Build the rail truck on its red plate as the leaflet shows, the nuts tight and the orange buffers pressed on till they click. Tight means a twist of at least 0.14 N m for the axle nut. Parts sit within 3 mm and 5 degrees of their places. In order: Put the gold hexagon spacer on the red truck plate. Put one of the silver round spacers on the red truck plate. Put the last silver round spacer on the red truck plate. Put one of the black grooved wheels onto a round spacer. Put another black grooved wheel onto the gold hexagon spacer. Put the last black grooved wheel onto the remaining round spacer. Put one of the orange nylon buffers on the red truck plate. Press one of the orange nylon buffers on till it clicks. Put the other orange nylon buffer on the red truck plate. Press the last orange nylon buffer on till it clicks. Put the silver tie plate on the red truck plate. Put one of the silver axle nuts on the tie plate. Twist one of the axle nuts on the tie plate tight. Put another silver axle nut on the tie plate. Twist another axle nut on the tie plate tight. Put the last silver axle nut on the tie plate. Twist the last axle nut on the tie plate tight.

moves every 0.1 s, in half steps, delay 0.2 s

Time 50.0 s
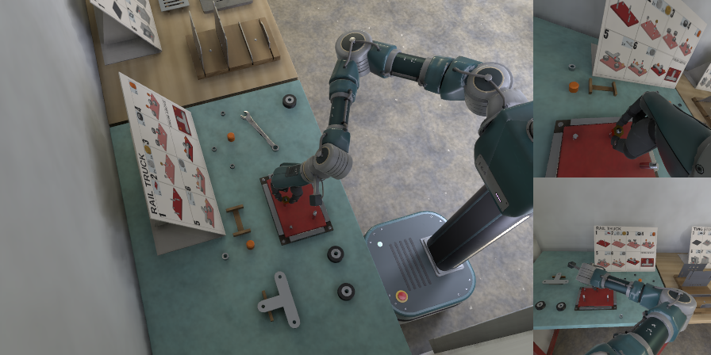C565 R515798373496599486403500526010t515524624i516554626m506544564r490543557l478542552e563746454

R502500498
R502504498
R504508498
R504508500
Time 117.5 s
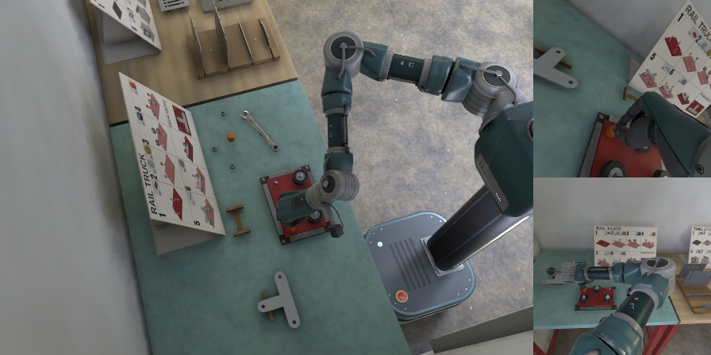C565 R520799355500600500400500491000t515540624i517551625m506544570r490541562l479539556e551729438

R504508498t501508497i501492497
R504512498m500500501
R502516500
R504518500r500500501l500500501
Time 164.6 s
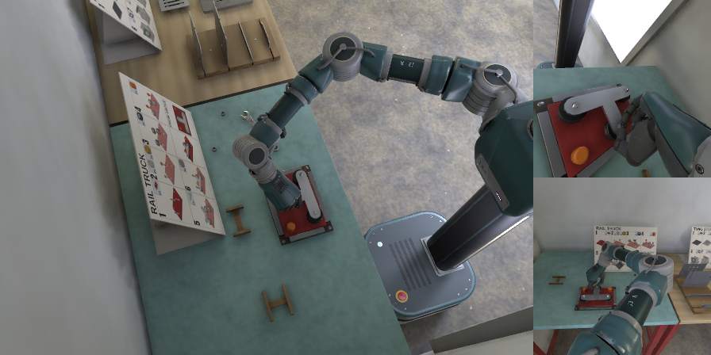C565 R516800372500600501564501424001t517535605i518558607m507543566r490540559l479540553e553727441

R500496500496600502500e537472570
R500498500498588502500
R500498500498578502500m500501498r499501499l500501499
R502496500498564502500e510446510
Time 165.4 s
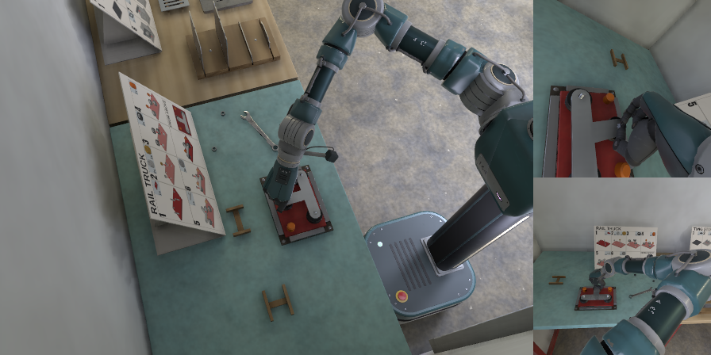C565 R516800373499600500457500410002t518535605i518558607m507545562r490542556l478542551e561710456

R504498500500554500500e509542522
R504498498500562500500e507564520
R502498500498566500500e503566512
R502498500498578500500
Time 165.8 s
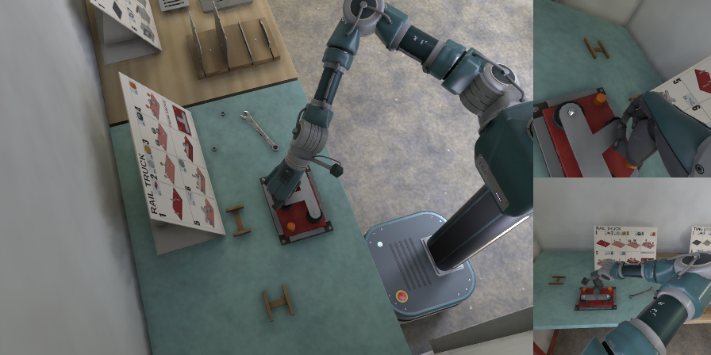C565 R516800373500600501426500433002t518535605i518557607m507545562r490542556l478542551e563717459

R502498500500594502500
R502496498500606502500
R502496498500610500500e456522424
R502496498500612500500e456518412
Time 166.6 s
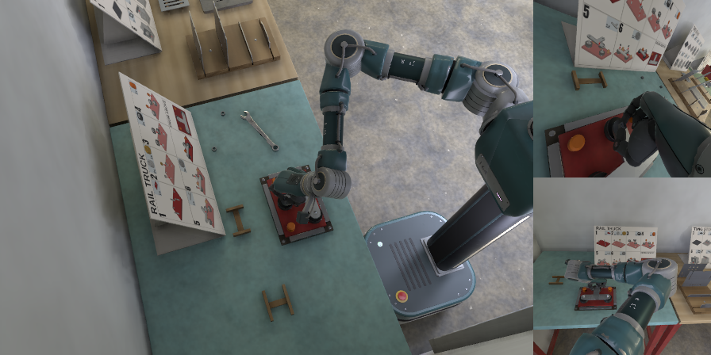C565 R517800373499600499427500569002t517534606i518557608m507545562r490542556l478542551e550730434

R504498498500614498500e480464417
R502496498500590498500e487464439
R502496498500546500500
hold
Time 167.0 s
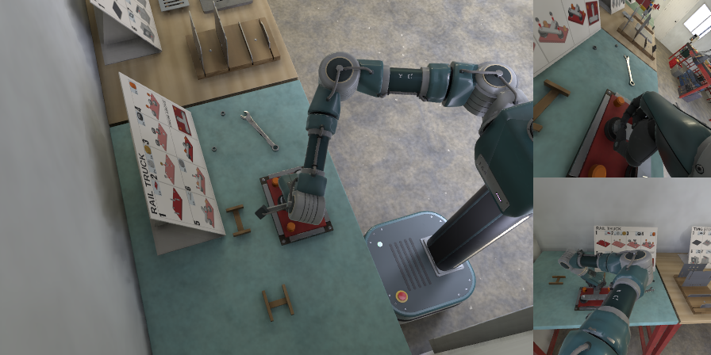C565 R517800373499600500496500600002t517535606i518557607m507545562r490542556l478542551e547726419

R502496500
hold
Rt501504498i501496498e500490496
R502496500500502498500t500500499i500499500
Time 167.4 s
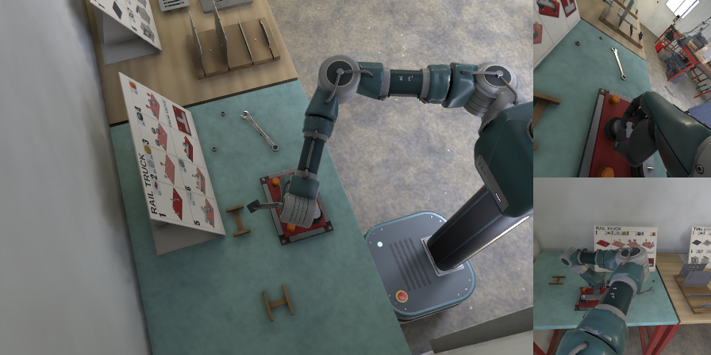C565 R517800373499600500501500600002t517535606i518557608m507545562r490542556l478542551e546726418

R502496500500498500500t500499500i500501500e498484492
R502498500500490500500t500498500i500502499e498480496
R502496500500464500500t500497500i500502499e500478506
R500498502502428500500t500497501i499503500
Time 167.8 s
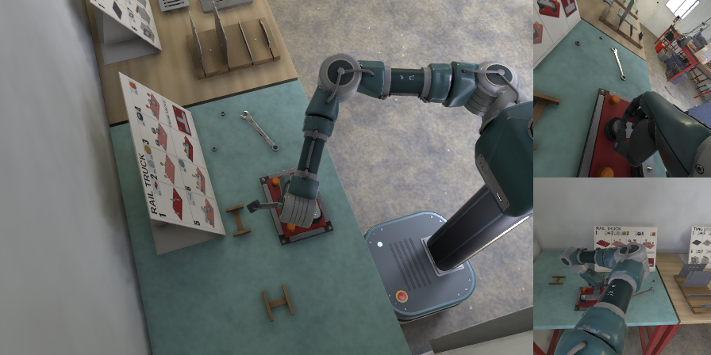C565 R517800373499600500498500600004t517533606i518559608m507545562r490542556l478542551e546722418

R502500502502402500500t500498500
R502498500500392500500i500502500m500499502r500499501l500499501
R500498500500390500500t500501499
R500500500502390500500r500500501e524478579
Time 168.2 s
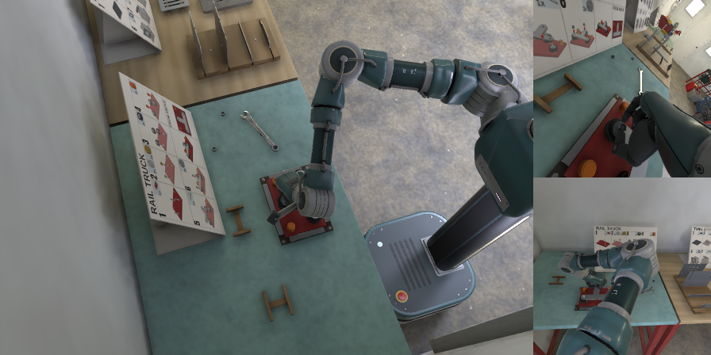C565 R516799373500600500439500579009t517530606i518562608m507545563r490542556l478541551e548717427

R500500498502390500500
R500498498500390500500e538484588
R500498498500392500500
R500498498500392500500
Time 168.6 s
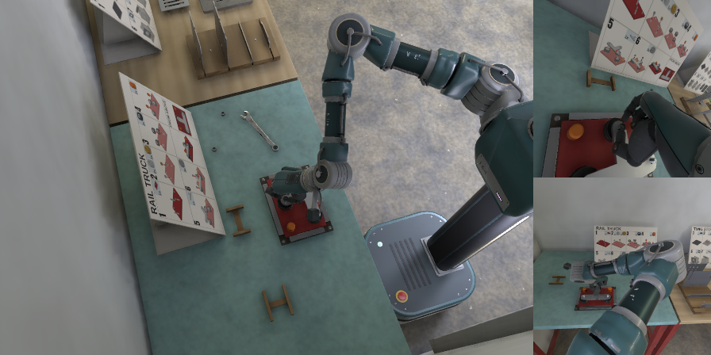C565 R516800373500600501400500509008t517531606i518562608m507544564r490542557l478541552e554713444

R500500498498400500500
R500500498498416500500m500500504r500499502l501499503
R500498496498428500500i500501500m500500506r501497503e508464504
R500498496500438500500t501500501m500500506r500499506
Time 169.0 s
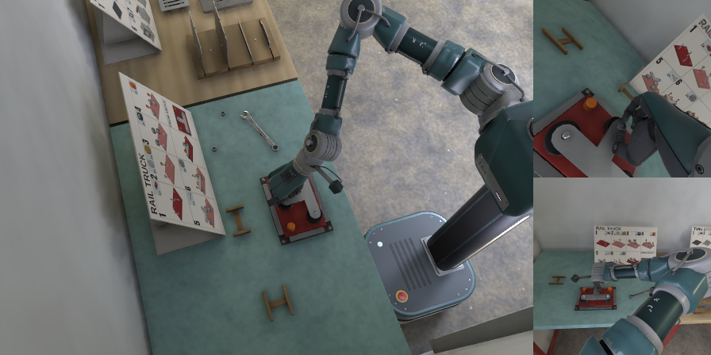C565 R516800373500600501419500441007t517531606i518562608m507544565r490541558l478540552e561711455

R500496498500452500500m500500506l501500505
R500498500500462500500e495472480
R500498498500466502500r500500502l500500504
R502500498500466500500r500500502
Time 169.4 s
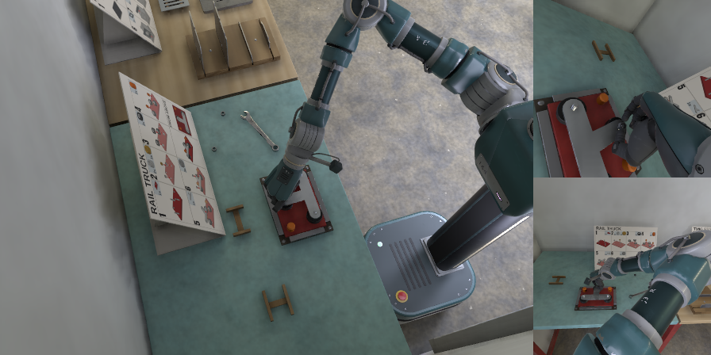C565 R516799373500600501447501415008t518531607i518563608m507544573r490540564l479539558e560701451

R504500498500466500500e508570536
R504498498500466500500
R504498498500454500500
R504498496500438500500m500500501
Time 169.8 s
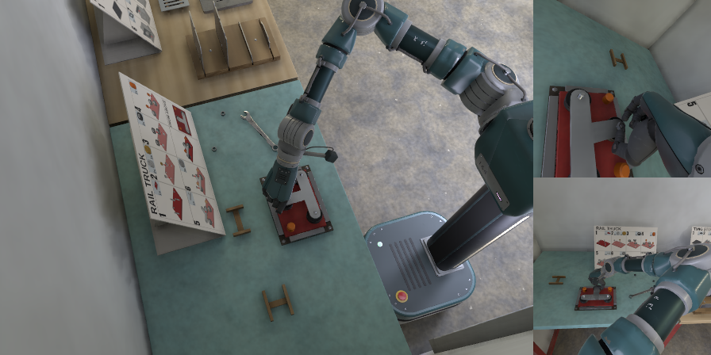C565 R515800373499600501469500405008t518531607i518563608m507544573r490540566l478539560e561712456

R504500496500426500500
R504500496500412500500
R504500496502398500500e465532436
R506498496502392500500
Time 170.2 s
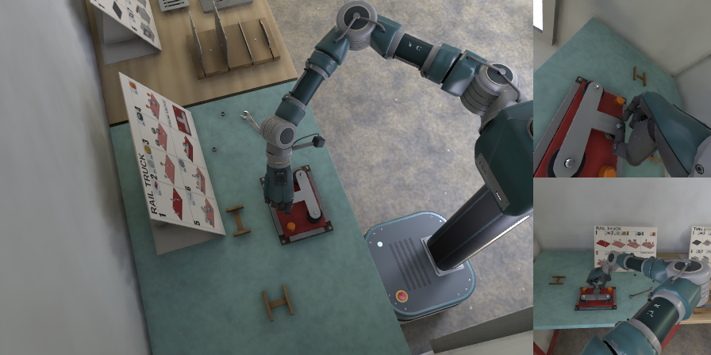C565 R515799372500600500513500401008t518531607i518563608m507544574r490540566l478539560e559721454

R506498496502390500500e461512406
R506498498502390500500
R506500500502390502500e467502395
R504500500504390502500
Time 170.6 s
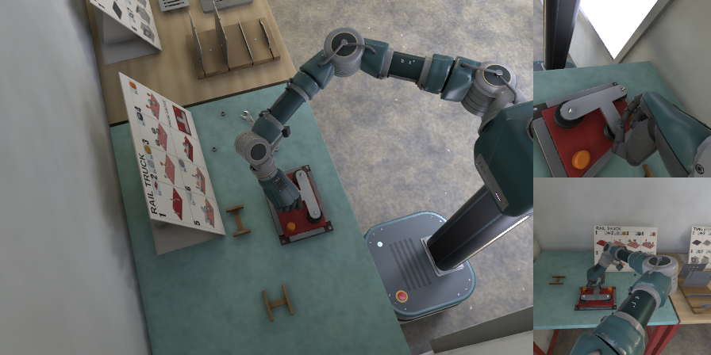C565 R516799372500600499585500448008t518531607i518563608m507544574r490540566l478539560e550727434

R504498500504388502500
R504498502504388502500e488490424
R502498502504392502500
R502496502504426502500
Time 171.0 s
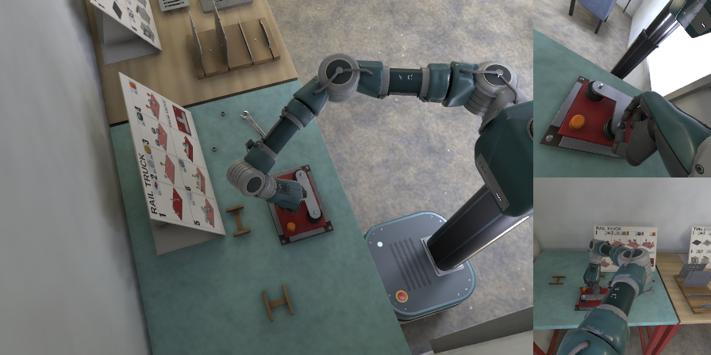C565 R517800372500600498597500526008t518531607i518563608m507544574r490540566l478539560e546726417

hold
R500498502502494504500
hold
hold
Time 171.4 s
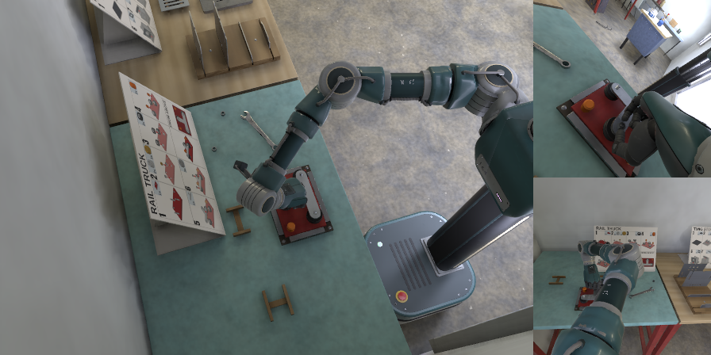C565 R517799372500600500583500556008t518531607i518563608m507544574r490540566l478539560e546724413

R502500498502500500500t500502500i500499500
R502500500502502500500t500505500i500495500
hold
R504498500500502500500i501495500
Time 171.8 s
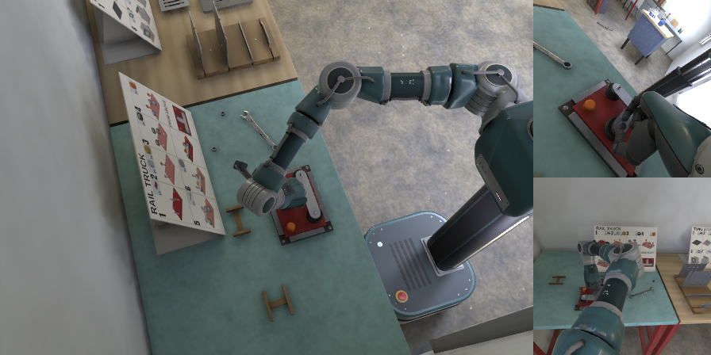C565 R517800372500600501583500556005t518533607i518562608m507544574r490540566l478539560e546724413

R504498500500502500500t500497499
R504500500500506500500t500501498i500497499m500500499
R502500498500524500500t501505497i501495497m500500497r500500497l501500498
R500498498500546502500t501509496i501494496e500504508
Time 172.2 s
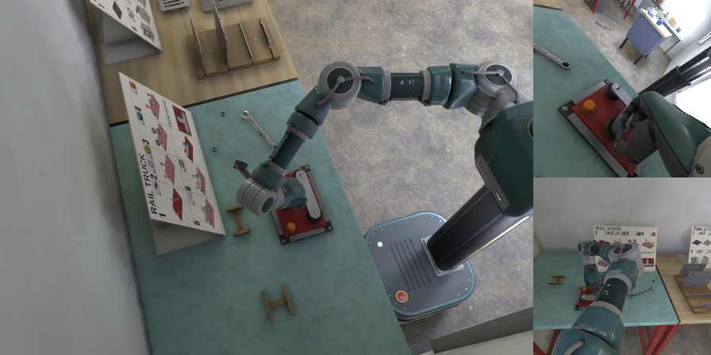C565 R517800372500600501585500553004t518532606i519558608m507544574r490540566l478539560e546725413

R500498498498574502500m500500497r500500497l501500497
R500500498498596502500t501508497i501492496m500500497r500500497
R500500498498606500500m500500497l501500498e509512564
R500498498498606500500i502491496m500500497r500500497l500500498
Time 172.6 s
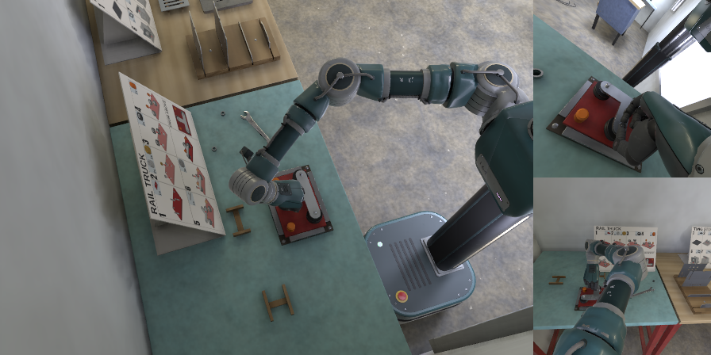C565 R517800372499600500600501506002t518535606i518559608m507544570r490540562l479539557e547727420

R500498500498606500500m500500497l500500498e522500589
R500500500498608500500t500508496m500500497r500501497l500500498
R500500500500608502500e535486592
R500500502498608502500m500500497r500501498l500501498
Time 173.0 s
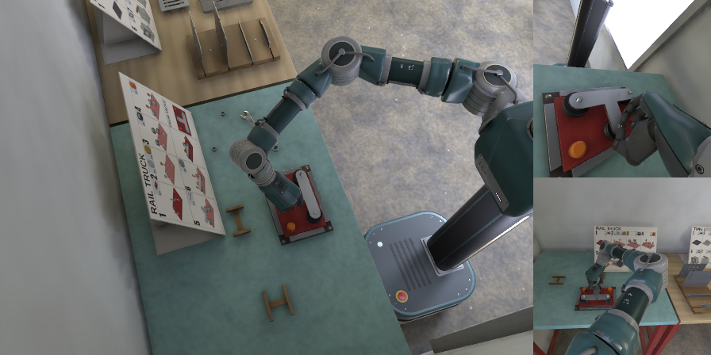C565 R516800372500600501575500434002t518535606i520558608m507544566r490540559l479540554e551727438

R500500502498608502500
R500498502498604502500
R500498500498586502500i501491495m500501499r500501499l500501499
R500498500498566502500e515452519
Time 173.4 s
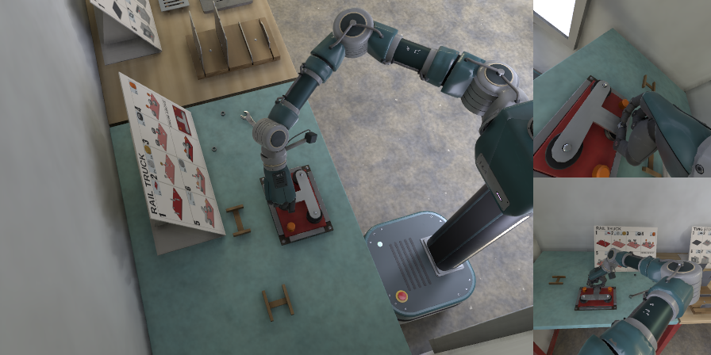C565 R516800372500600501506501400001t517535606i520558608m507544564r490541557l478540552e559722454

R500498500498556502500
R502498500500554500500r499501499l500501499
R502498500500550500500e502458494
R502498500500546500500e504488504
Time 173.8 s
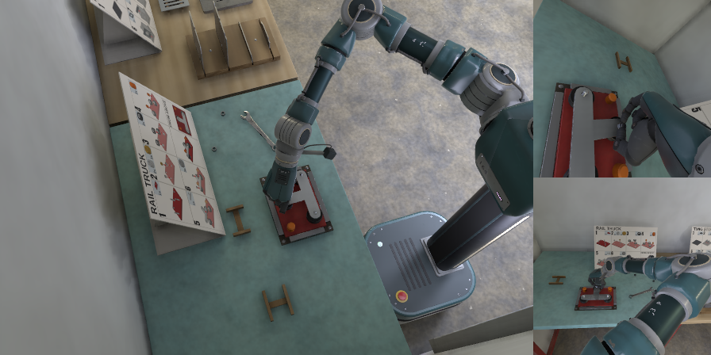C565 R516800372500600501466501406002t518535606i520557608m507545563r490542556l478541552e561714456

R504498500500544500500e507518514
R504498500500544500500e509538522
R504498500500552500500e507552518
R502498500500570502500
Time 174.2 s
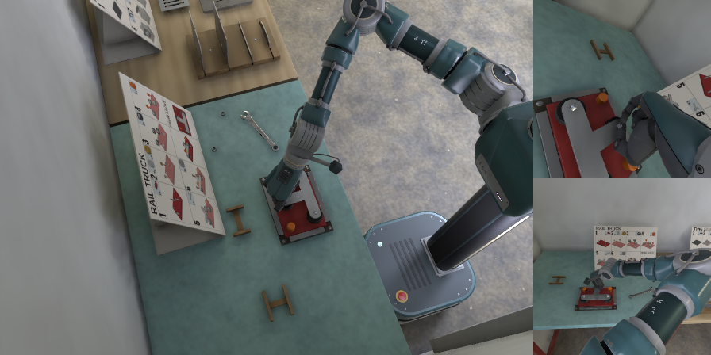C565 R516800373500600501434501425002t517535606i520557608m507545563r489542556l478542551e562713458

R502498500500584502500t502508497r500501500
R502498500498596502500
R502498500498604502500e463518442
R502498500500606502500
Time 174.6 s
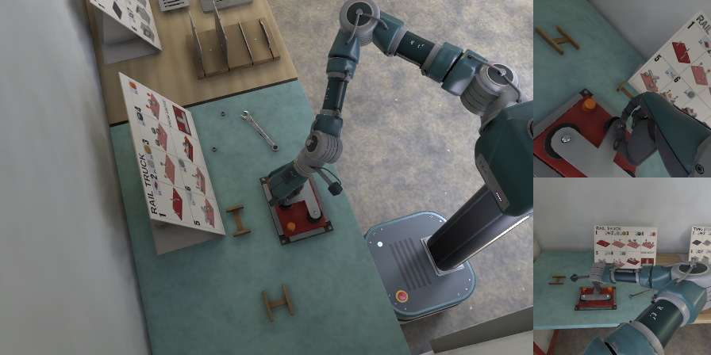C565 R516800373500600501406501465002t518535606i520557608m507545563r490543556l478542551e561720457

R502496500500606500500e460516420
R504496500500608500500
R504498498500608500500e470522417
R504498498500608500500
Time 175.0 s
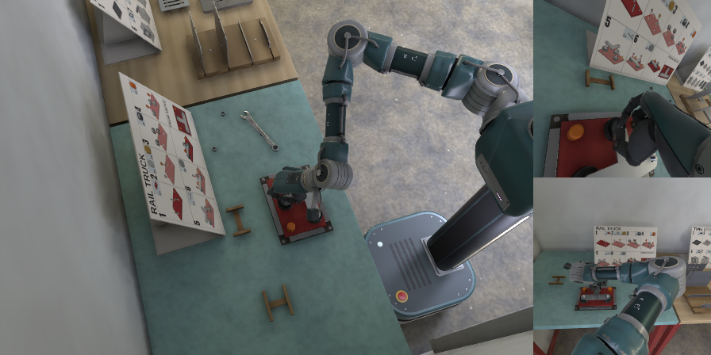C565 R516800373500600500409500541002t518534607i520557608m507545563r490543556l478542551e553725443

R504498498500608498500e480514423
R504498498500608498500e482484423
R504496498500602498500e484462427
R502496498500568498500e492470452
